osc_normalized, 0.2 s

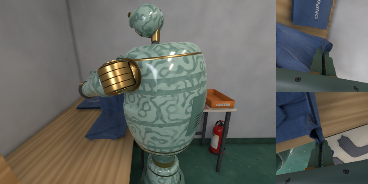R 524 -240 1075, 17 -20 -96, 58 -77 26, 5. L 685 -117 1066, 59 -57 -57, 34 -46 82, 3. Base. Camera -280 525 1357, 61 -73 -31, -77 -63 -4

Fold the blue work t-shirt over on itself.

[-0.075, 0.102, -0.027, -0.010, -0.002, 0.000, 0.88, -0.080, 0.097, -0.024, 0.045, 0.034, 0.001, 1.00, 0.000, 0.000, 0.000]
